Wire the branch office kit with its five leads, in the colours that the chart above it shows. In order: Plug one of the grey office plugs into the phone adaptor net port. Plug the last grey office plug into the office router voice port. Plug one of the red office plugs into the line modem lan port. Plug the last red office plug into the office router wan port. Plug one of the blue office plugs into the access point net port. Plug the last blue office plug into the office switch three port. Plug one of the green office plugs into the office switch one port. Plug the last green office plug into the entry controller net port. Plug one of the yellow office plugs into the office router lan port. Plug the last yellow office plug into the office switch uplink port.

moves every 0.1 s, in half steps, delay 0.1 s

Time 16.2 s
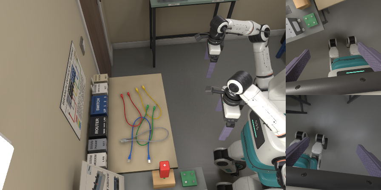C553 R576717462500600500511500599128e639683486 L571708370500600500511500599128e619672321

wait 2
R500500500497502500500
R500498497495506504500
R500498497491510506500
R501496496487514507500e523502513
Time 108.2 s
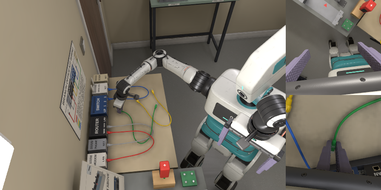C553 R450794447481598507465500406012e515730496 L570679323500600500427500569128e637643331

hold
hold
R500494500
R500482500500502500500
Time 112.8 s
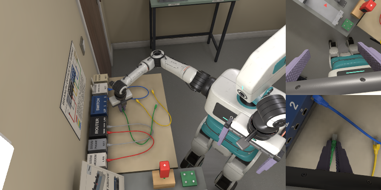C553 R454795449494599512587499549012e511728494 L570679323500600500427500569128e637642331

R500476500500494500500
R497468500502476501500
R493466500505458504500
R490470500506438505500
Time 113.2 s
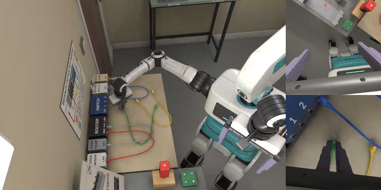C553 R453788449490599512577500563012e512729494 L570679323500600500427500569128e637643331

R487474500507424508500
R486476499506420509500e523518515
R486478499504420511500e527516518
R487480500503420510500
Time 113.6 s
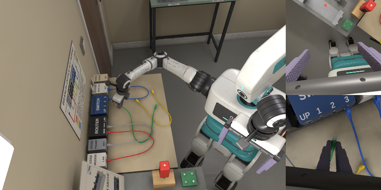C553 R450783449477597506528501596012e517733497 L570679323500600500427500569128e637643331

R486484499503424510500
R478498499500442510500
R474512498500464510500
R477520497500482507500
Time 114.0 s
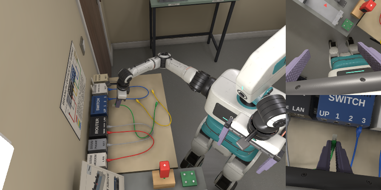C553 R446782448470595495485500599012e521737499 L570679323500600500427500569128e637643331

R483520499499494504500
R492512501
R498504499
hold
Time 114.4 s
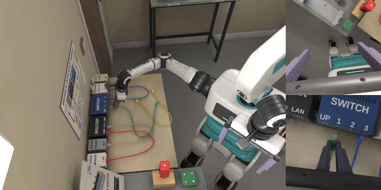C553 R444785448468595494482500598012e522737499 L570679323500600500427500569128e637643331

hold
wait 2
R487504500
R476508499502498501500
R475506496
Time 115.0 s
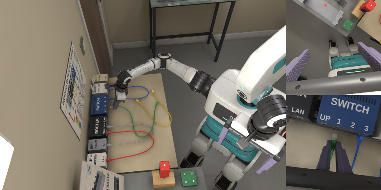C553 R442785448468595494482500598012e520736498 L570679323500600500427500569128e637643331

R481502498
R488504499
R494508501
R494510501499500502500
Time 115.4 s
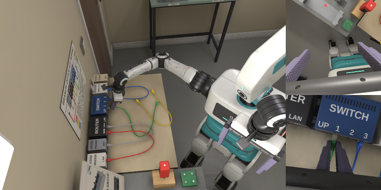C553 R439787448468595494481500598012e518735497 L570679323500600500427500569128e637643331

R495512504
R494506508500502500500
R493502512501504498500
R493498510502508491500
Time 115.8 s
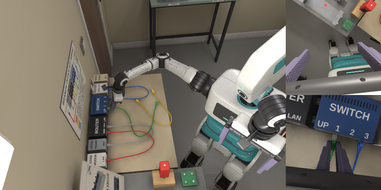C553 R438787448468595494481500598012e519735497 L570679323500600500427500569128e637643331

R494494505505514484500
R491494498505516484500
R486496495504514488500
R488496496502508494500
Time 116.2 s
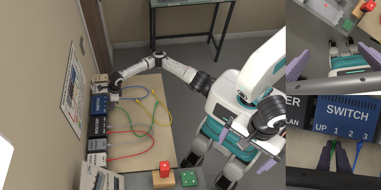C553 R438787448479598498489500599012e511727493 L570679323500600500427500569128e637643331

hold
hold
R483500499498500499500
R471498498500500497500
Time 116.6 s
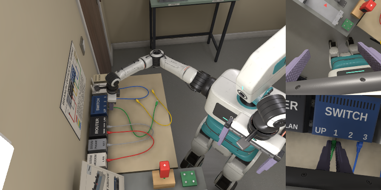C553 R437786447482598499492500600012e509725492 L570679323500600500427500569128e637643331

R468500498500500507500
R471504498499500517500
R473502499500500510500
R476500499500500497500
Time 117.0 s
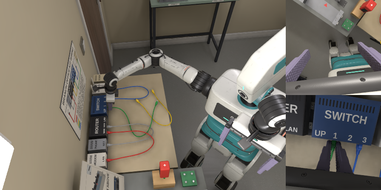C553 R436786447482598499492500600012e508723491 L571679323500600500427500569128e637643331

R483500499
R493502500
R497502500
R500500500499500502500
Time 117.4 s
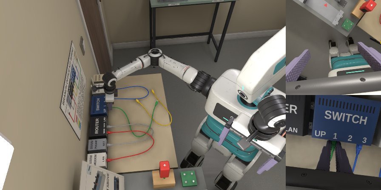C553 R436786447485599499492500600012e508724491 L570679323500600500427500569128e637643331

R500500500
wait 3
R500500500500500500510
hold
hold
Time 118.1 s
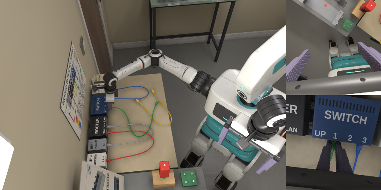C553 R436786447485599498492500600012e508724491 L570679323500600500427500569128e637643331

R500500500
hold
hold
R500498500
R503486500
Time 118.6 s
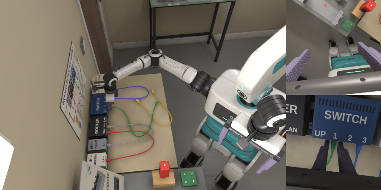C553 R436786447485599498492500600022e508724491 L570679323500600500427500569128e637643331

R510472500500504500522
R532464504500522500500
R558466509500542500500e527526521
R585480514501564498500e534542521
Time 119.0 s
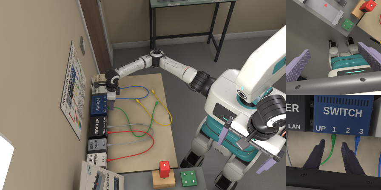C553 R443779448484599501508501600044e511728494 L570679323500600500427500569128e637643331

R602494518500580497500e541550522
R608500517500588497500e543542523
R612502518500590497500e543526523
R612500518500588497500e543524520
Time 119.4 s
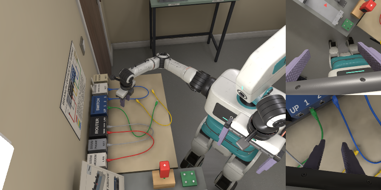C553 R466778452488599509567501575044e521737499 L570679323500600500427500569128e637643331

R612500518500588497500e546506525
R612502518500588497500e550482533
R612502518498588496500e556474535
R611502517498586496500e558478529
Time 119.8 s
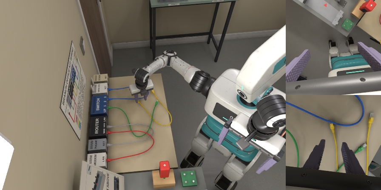C553 R490778456496599514598502517044e533736505 L570679323500600500427500569128e637643331

R602504515498580496500e560486523
R577506511500562497500e551494519
R550508508500540497500e536500510
R525506504500520497500
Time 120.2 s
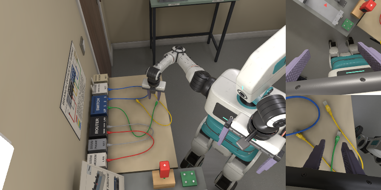C553 R507779459503599513596501471044e544735510 L570679323500600500427500569128e637643331

hold
hold
hold
R501500498500500500478
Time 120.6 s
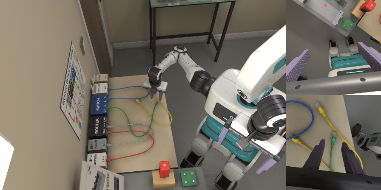C553 R508779459504599513595500468044e545735510 L570679323500600500427500569128e637643331

hold
hold
hold
hold
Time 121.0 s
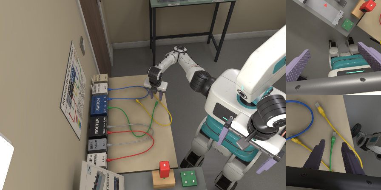C553 R508779459504599513595500468025e545735510 L570679323500600500427500569128e637643331

hold
R500506500
R500518500
R500534500500502500500e510516497
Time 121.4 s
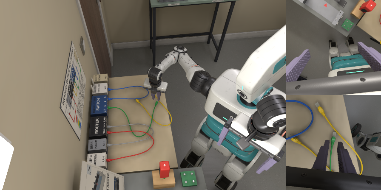C553 R508781459504599513595500468022e546735510 L570679323500600500427500569128e637643331

R498548499e512536491
R497552498498502499500e513542490
R500546497e513530493
R501534498500502500500e510512497
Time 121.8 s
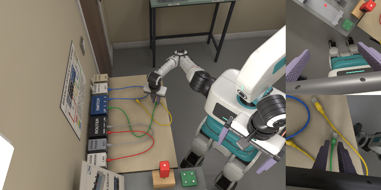C553 R508792458505599513594499466022e548742508 L570679323500600500427500569128e637643331

R500520500e507506498
R500510500500500500478e504502501
hold
hold
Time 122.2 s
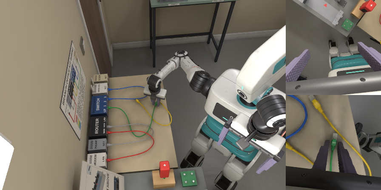C553 R508795458505599513594499466013e549743508 L570679323500600500427500569128e637643331

hold
hold
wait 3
R499488502
R495474504500496500500
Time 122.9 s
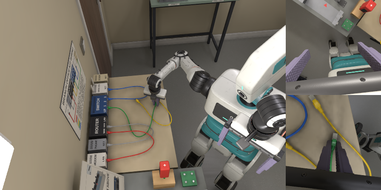C553 R508794458505599513594499466012e549743508 L570679323500600500427500569128e637643331

R481464515500476500500
R465458529500456500500
R449460544500436500500
R435466556500422500500e504480508
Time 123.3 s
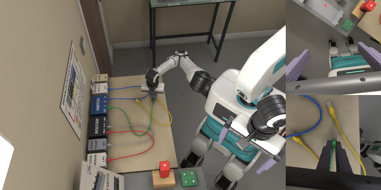C553 R501785464501599513600499497012e548741509 L570679323500600500427500569128e637643331

R427472562502418501500e504476508
R421476563502422501500e496492502
R416482564502426501500e486506495
R412486566500430503500e481500495
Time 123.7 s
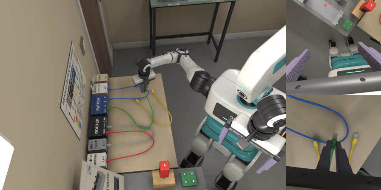C553 R484779478494599511585499553012e547739509 L570679323500600500427500569128e637643331

R410488567500432503500e475504493
R412490569503430502500e467504490
R410496567505426506500e469506488
R408502568506422512500e471508488
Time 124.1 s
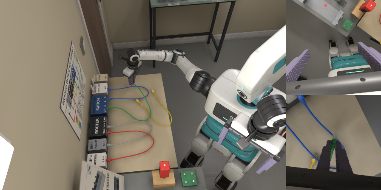C553 R464777493487599506545500589012e540739507 L570679323500600500427500569128e637643331

R409508566505418516500e476508489
R413512564504420518500e473506487
R422520549502438517500e471506485
R437530533502458514500e474504488
